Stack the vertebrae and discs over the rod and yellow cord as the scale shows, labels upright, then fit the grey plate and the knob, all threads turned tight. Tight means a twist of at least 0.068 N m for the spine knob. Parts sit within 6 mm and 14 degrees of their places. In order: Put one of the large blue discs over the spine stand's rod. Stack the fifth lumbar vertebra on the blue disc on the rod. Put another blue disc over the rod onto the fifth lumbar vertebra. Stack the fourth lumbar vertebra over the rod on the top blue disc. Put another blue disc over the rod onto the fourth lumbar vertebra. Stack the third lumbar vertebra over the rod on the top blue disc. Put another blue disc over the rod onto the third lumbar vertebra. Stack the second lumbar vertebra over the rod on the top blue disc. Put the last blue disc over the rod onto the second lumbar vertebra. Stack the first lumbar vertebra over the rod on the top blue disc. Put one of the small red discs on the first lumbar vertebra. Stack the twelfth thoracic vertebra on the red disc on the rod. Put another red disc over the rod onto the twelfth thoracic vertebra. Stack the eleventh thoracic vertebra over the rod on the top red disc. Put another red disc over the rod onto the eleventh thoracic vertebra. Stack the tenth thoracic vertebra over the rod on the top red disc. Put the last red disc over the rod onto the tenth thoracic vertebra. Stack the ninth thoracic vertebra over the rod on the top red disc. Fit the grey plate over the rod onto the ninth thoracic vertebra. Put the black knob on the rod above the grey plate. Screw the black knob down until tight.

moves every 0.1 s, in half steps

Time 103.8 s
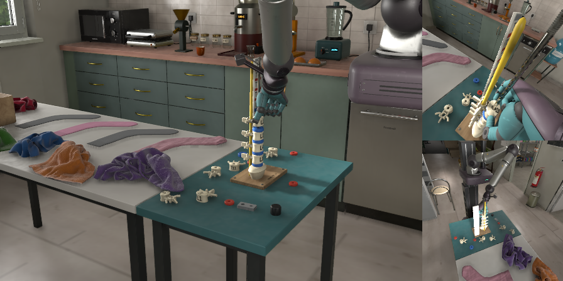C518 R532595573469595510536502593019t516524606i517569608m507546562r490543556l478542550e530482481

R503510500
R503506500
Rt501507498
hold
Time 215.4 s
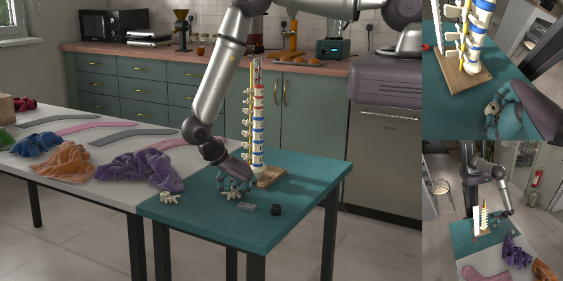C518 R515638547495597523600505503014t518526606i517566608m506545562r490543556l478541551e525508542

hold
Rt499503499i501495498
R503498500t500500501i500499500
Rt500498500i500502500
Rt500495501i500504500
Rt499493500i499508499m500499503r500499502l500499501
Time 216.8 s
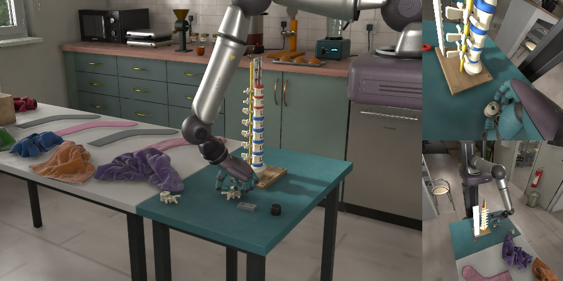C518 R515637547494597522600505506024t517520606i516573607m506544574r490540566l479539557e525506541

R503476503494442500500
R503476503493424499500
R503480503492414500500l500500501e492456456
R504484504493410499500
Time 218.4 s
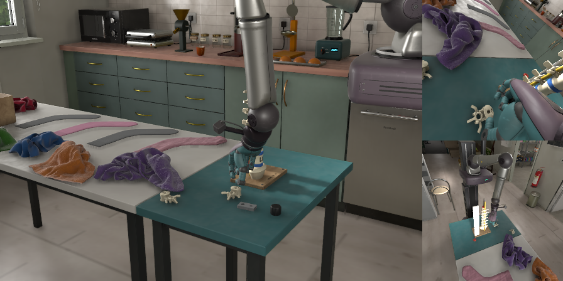C518 R515631548489599488472509596024t517520606i516573608m506544574r490540566l478539559e523491525

R501500499499420507500
R501500499499422510500
R506500497500424514500
R506500497500434517500
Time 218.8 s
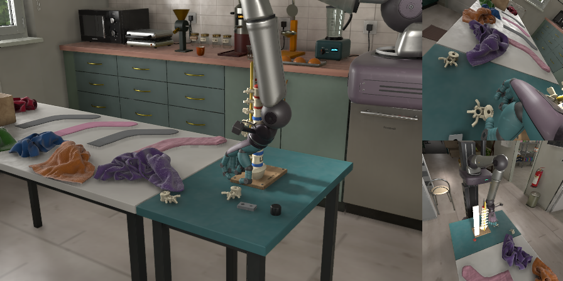C518 R515631548491598483434507575024t517520606i516573608m506544574r490540566l478539559e526493538

R508500497500448517500
R507500498500466514500
hold
hold
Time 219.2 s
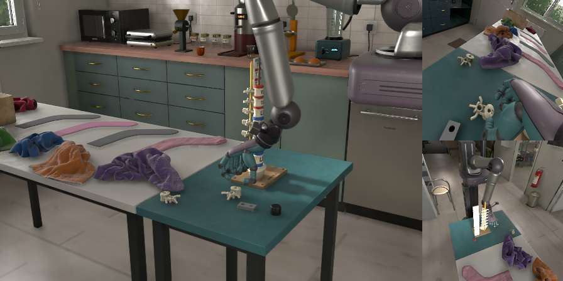C518 R516631547488597481418501557024t517520606i516573608m506544574r490540566l478539559e528496546

hold
hold
R503498500499500501500
hold
R501506501500504500500
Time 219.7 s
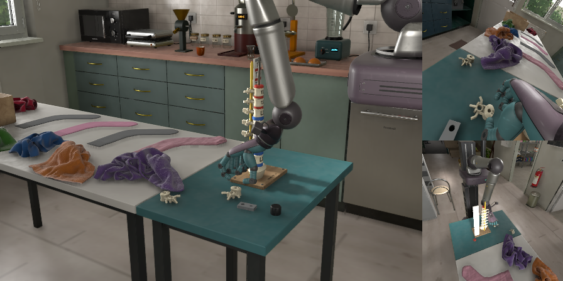C518 R516631547487597481417500556024t517520606i516573608m506544574r490540566l478539559e528497546

R500516503500514500500
R499528501500520500500
R500534500501520501500
R501532501t500504500i500495500
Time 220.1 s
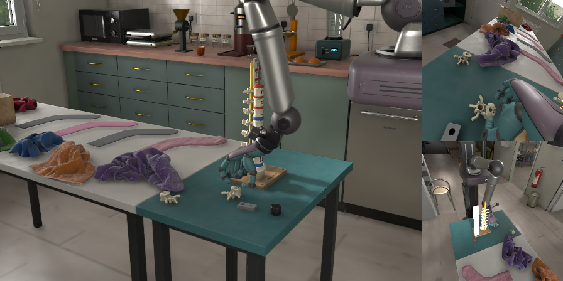C518 R516635548485597482422500563024t517520606i516573608m506544574r490540566l478539559e527500546

R501526501500506500500
R501516501
R503510500t500503500i500495500
Ri500495500
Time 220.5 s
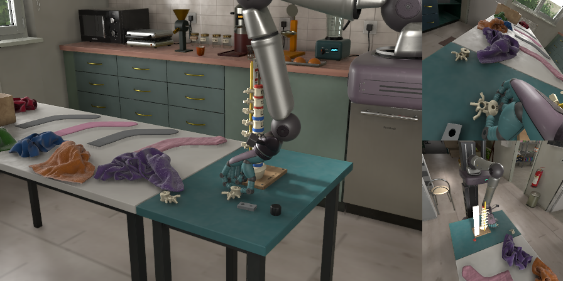C518 R516638548485597482424500565017t517524606i517568608m506544574r490540566l478539559e527504546

Rt500503500i500499500
Rt500501499i500498499r500500499
Rt501504498i501495497m500500497r500500497l501501498
Rt501506498i502492497
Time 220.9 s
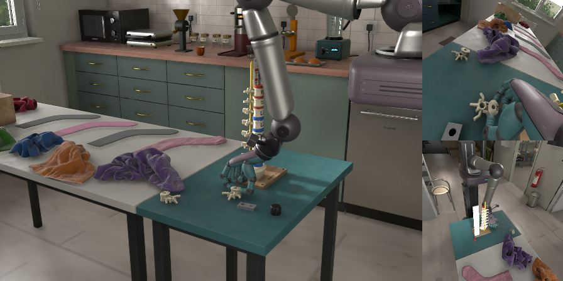C518 R516639548485597482424500565015t517525606i517567607m506544573r490540565l478539559e527504546

Ri501493497m500500497r500500497l501501497
Rt500508498i501491497m500500497r500500497
Rm500500497l500500498
Rm500500497r500500497l500500498
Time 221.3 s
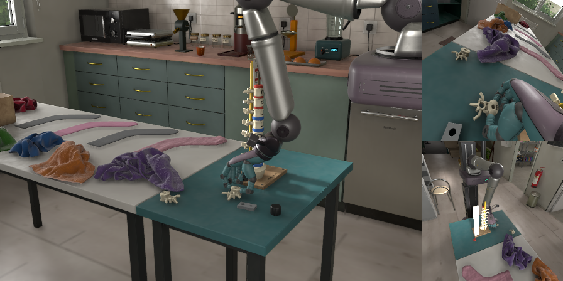C518 R516639548485597482424500565015t517526606i517567607m506544570r490540562l479540556e527504546

Rm500500497r500500497l500500498
hold
R501498501m500500497r500501497l500501498
R501492501501502501500
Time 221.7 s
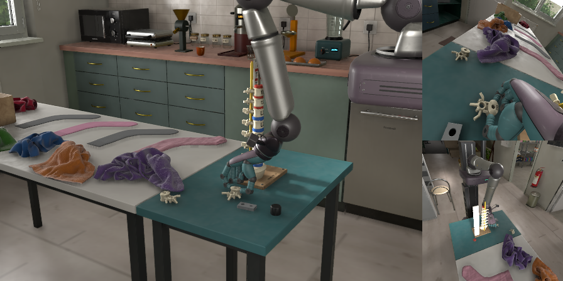C518 R516639548485597482424500565014t517526607i517567608m506544566r490540559l479540553e527504546

R503478500501506501500
R504458496501514501500m500501498r500501498l500501498
R506424491501532501500
R507392490501550501500
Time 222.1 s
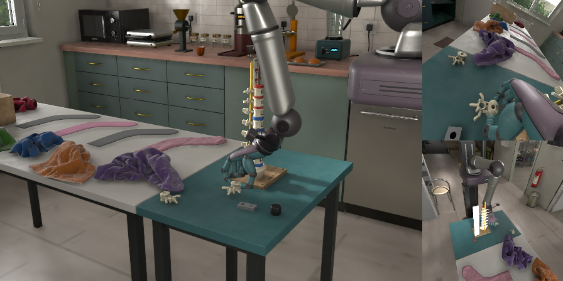C518 R516633547483597484429499571015t517526607i517566608m506545563r490542556l478542551e527499544

R508372489503564503500r499502499
R510366490503568503500
R508364494503568503500
R506364497501566501500
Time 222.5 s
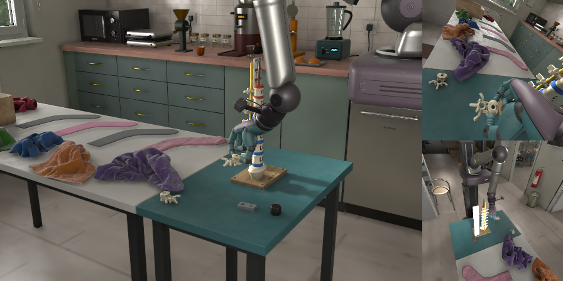C518 R516614546478597492455497589015t517526607i517566608m506545563r490543556l478542551e530477533

R504362501501562501500
R502362507500558500500
R502362513500552500500
R502362518499550499500
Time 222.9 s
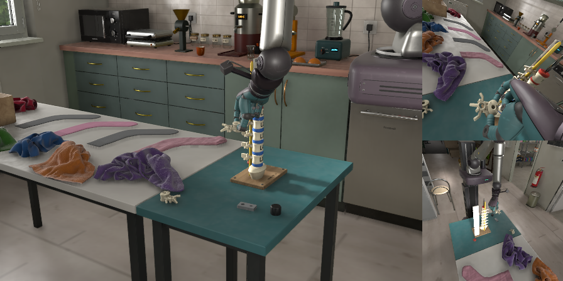C518 R517592547476597501488496599015t517526607i517566608m506545563r489543556l478542551e543454522

R505362527497548500500
R508362535497546500500
R515364545497546500500
R523368553497548500500
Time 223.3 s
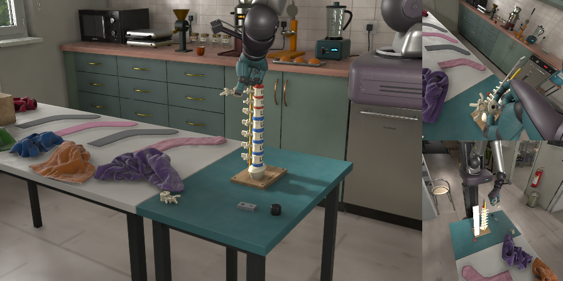C518 R517567553477597508518496598015t517526607i517566608m506545563r489543556l478542551e562438519

R535380562496550499500
R545392566496552501500
R555416567496556501500
R559438566497556500500
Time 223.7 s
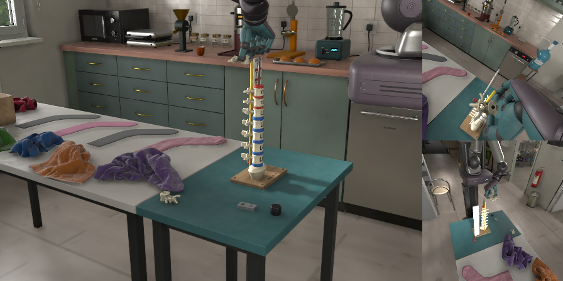C518 R524548564479597512546498589015t517526607i517566608m506545563r489543556l478542551e578431520

R556466557497550500500
R547488543499540501500
R534504528500528500500
R521510515500518500500
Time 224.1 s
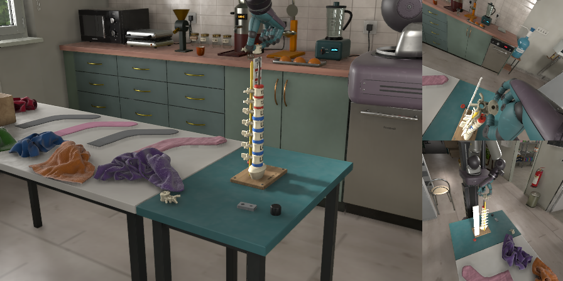C518 R532545572483597516566500575015t517526607i517566608m506545563r489543556l478542551e580430521

R510510507
hold
hold
hold
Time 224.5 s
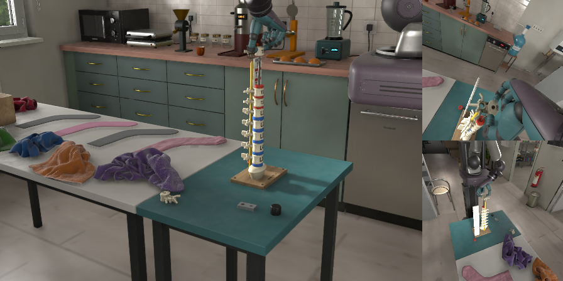C518 R532546573483597516569500572015t517526607i517566608m506545563r489543556l478542551e579431522

R503500497500504500500
R501502496500508500500
R501508496
R501512499
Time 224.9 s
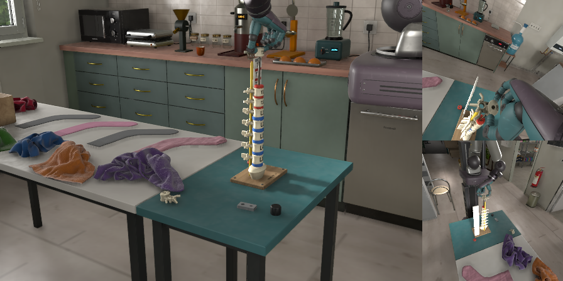C518 R532547572484597517572500570015t517526607i517566608m506545563r489543556l478542551e578431522

R503516500
R503518500
R504522499
R504528499
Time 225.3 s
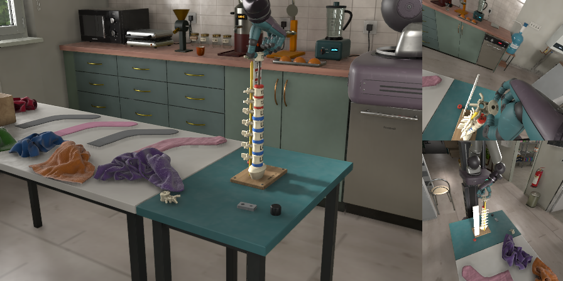C518 R532550572484597517572500570015t517526607i517566608m506545563r489543556l478542551e575432523

R503530500
R503534500
R503546500
R503558500
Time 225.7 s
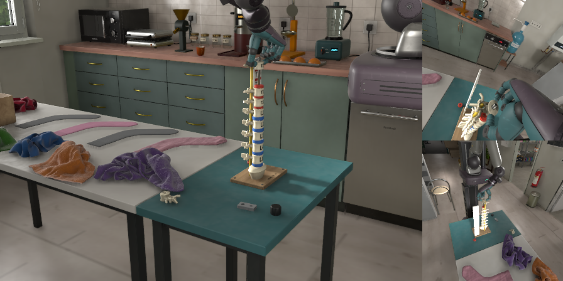C518 R532557572484597517572500570015t517526607i517566608m506545563r489543556l478542551e571434525

R504558501
R504548501
R504532501
R503520500t501508496
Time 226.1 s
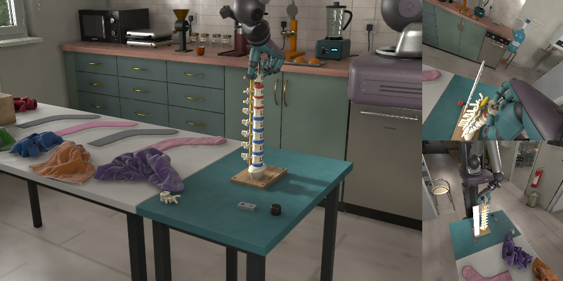C518 R533564572484597517572499570015t517526607i517566608m506545563r489543556l478542551e564438527

R503514500
R503510500
R503506500
R503504500
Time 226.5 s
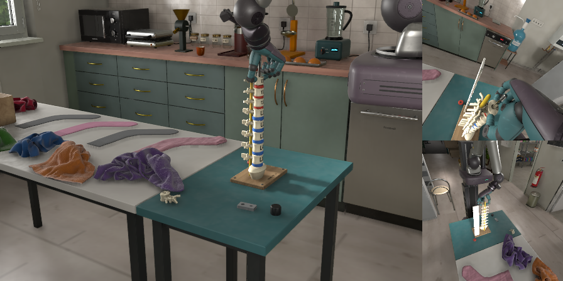C518 R533566572484597517572500570015t517526607i517567608m506545563r489543556l478542551e562439527

hold
hold
hold
Rt501506497i501493498
Rt500502499i500498499
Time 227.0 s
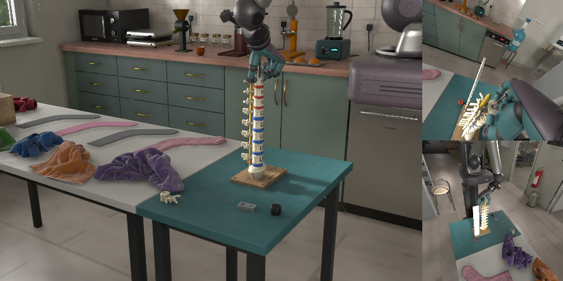C518 R533566572484597517572500570015t517526607i517567608m506545563r489543556l478542551e562440527

R503498500t500499500i500501500
Rt499496501i499503500
Rt499494501i499505500
Rt499493501i499506499m500499505r500498504l500498504
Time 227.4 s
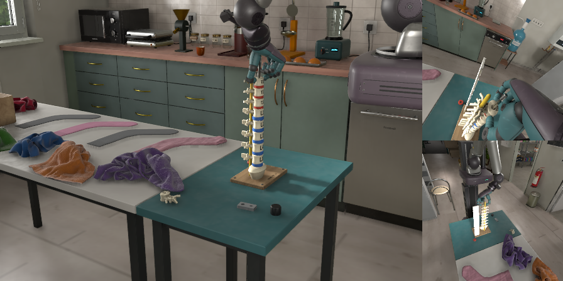C518 R533566572484597517572500570020t516523607i517570608m506545563r489543556l478542551e562440527

R501498501t500497499i500504499m500498507r500499503l500499503
Rt500500499m500498508r500498507l501498506
Rm500500506r500499504
R503498500m500501504l500500503
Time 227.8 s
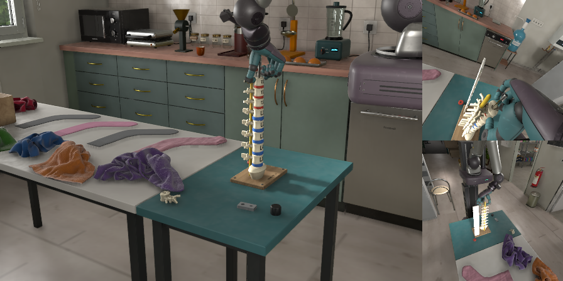C518 R533566572484597517572500570023t516520607i517574607m506543572r490541562l478539557e562440527

R504498499m500501503r500500502l500500502
R514498491500498500500r500500502
R525498485499494501500
R538500487493484504500r500500502l501500501
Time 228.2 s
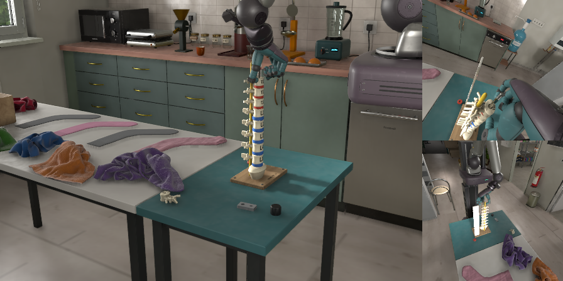C518 R535566571484597516570500571023t516520607i517574607m506544574r490541564l478539558e563439527

R547502495487470504500l501500501
R550508515479454505500
R547512535475442503500t500501500r500499501
R542518552473432502500t500503499i500498500m500500499r500499500
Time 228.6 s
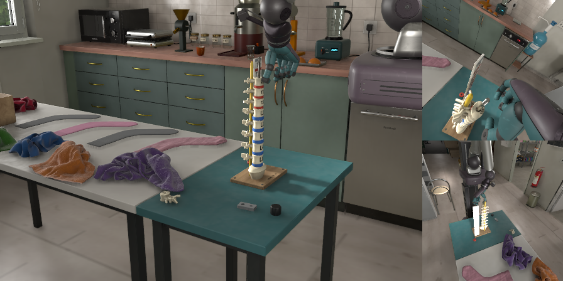C518 R542568573479598500550511586023t516521607i517574607m506544574r490540566l479539559e571435528

R538524562475424500500t500501500i499500501m499500500r500499501
R532532567477420498500i500499501m500500501
R527536567480422495500m500500501
R521536562486432495500
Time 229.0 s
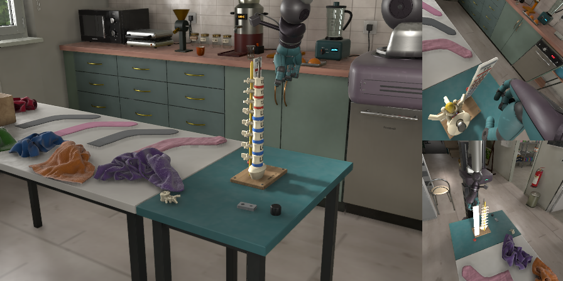C518 R547573583486597479509522597022t516522607i517573608m506544575r490540566l479539559e575436537

R514532552490442496500
R509530545493448496500e525526575
R506536545494446497500e541532590
R506546551496442499500e570544615
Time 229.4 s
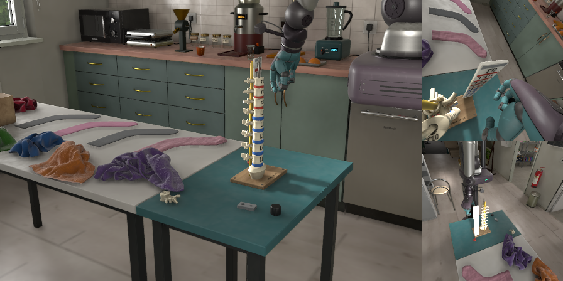C518 R548578589495596472483527595022t516522607i517573608m506544575r490540566l479539559e578440550

R504558557499434501500e573560623
R497568558501430504500e568574622
R491580552503430508500e581594626
R485588547503434514500e594612624
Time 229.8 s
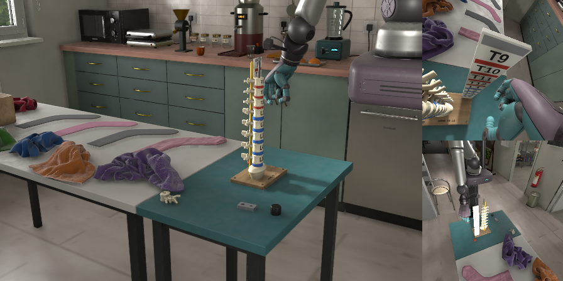C518 R548591599506596472444527579022t516521607i517573608m506544575r490540566l479539559e589452570

R478596543503438520500e605632621
R472604537503442525500e594646607
R464614529500446531500e572658592
R455620520496452535500
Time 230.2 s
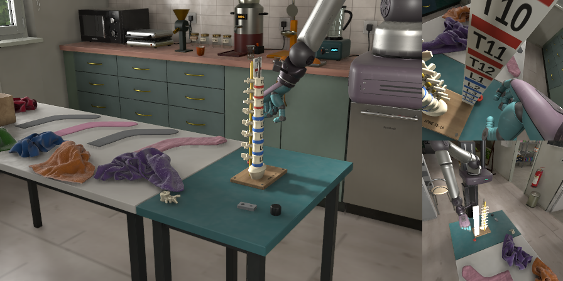C518 R543609605502596473419517556022t516521607i517573608m506544575r490540566l479539559e602473588

R451622511492458537500
R449620504491464536500
R458602498491474530500
R467574496493484521500
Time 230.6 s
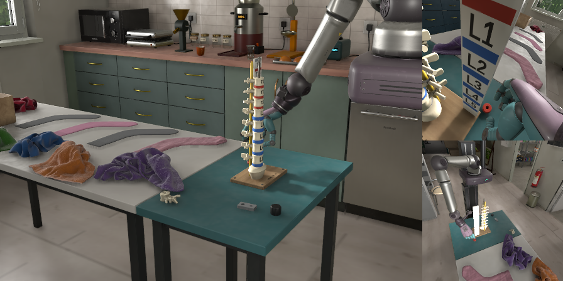C518 R534627606490594467408503538022t516521607i517573608m506544575r490540566l479539559e603499596

R482544496496492513500
hold
hold
hold
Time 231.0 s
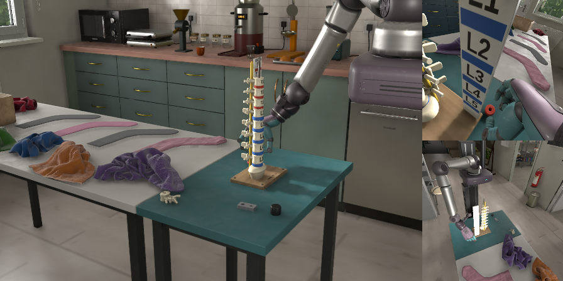C518 R533631606487593465407500536022t516521607i517573608m506544575r490540566l479539559e603507597

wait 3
R499498496
hold
R499498496
hold
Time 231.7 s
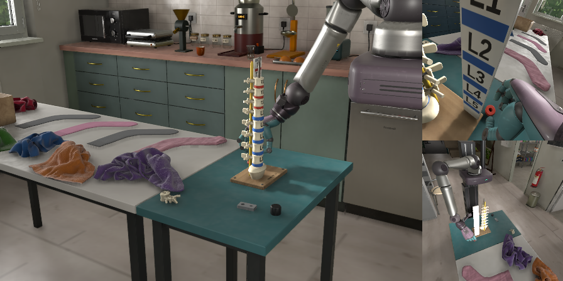C518 R532631606487593466407500536022t516521607i517573608m506544575r490540566l479539559e603507597

hold
R499500499
R493512502
R489526503
R486540503
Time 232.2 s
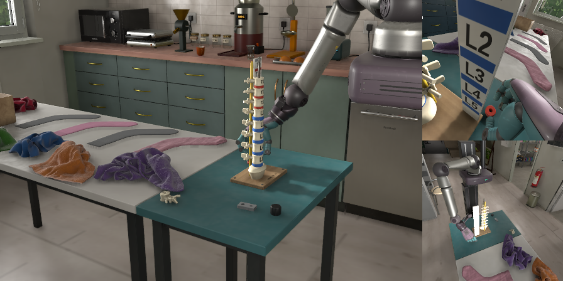C518 R531634606487593466407500536022t516521607i517573608m506544575r490540566l479539559e602509597

R489546503t501505500i500495500
R494540500
R499530499i501495500
Ri501494500
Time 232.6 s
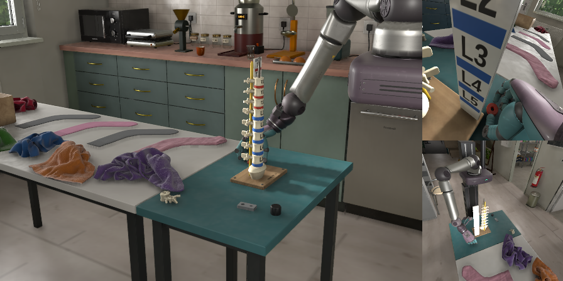C518 R530640607487593465407500536015t517526607i517568608m506544575r490540566l479539559e600515597

R500508500t500501500
R500502500t500501500i500494500
Rt499499499i500499499m500500499r500500499
Rt499502499i500497498m500500498r500501498l500500499
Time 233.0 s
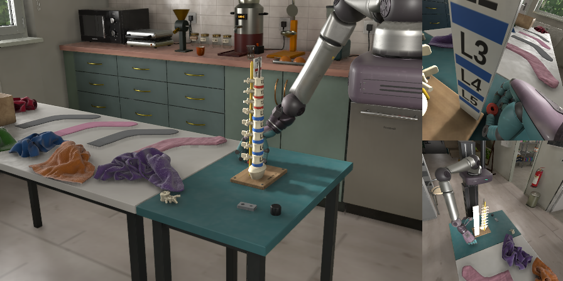C518 R530641607487593466407500536013t517526606i518564608m506543575r490540566l479539559e600516597

Rt500505498i501496497m500500497r500500497l500500497
Rm500500497r500500497l501500497
Rt500506499i501494498m500500497r500500497
Ri501493498m500500497r500500497l501501498
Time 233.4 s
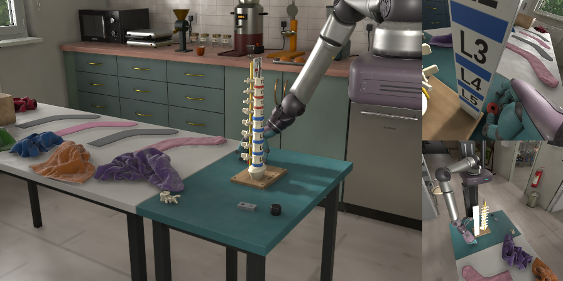C518 R530641607487593466407500536011t518528606i518564608m506544570r490540562l479539556e600516597

Rm500500497r500500497l500500498
Rm500500497l500500498
Rt500505498m500500497r500501497l500500498
R501498496
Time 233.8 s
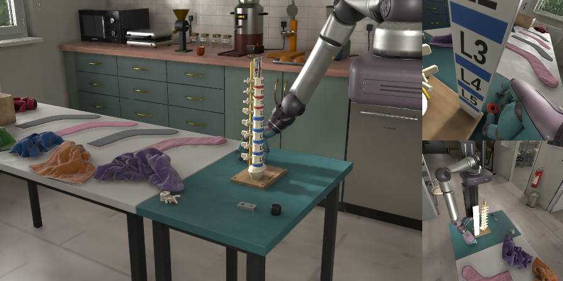C518 R530641607487593466407500536011t518528607i518564608m506544567r490540560l479540554e600516597

R501496496m500500497r500501497l500501498
R503486497
R503472500t500502499i501494498m500501497r500501498l500501498
R511446505499502496500t499501499i500496499m500501499r500502499l500501499
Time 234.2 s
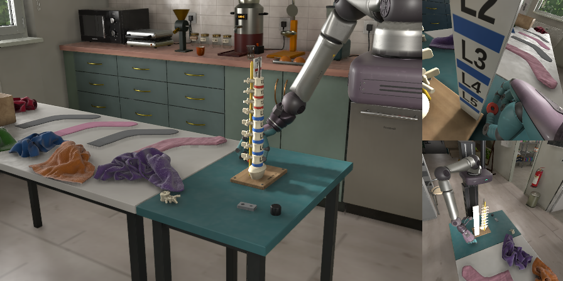C518 R530638607487593466407500536011t518528607i518564608m506544564r490541557l478541551e600515597

R523414508497506492500m500501501r500501501l500500501
R536386512496514485500i501496498m500500502
R545370511493522482500r500500502l501499502
R548364508493530482500i501495498
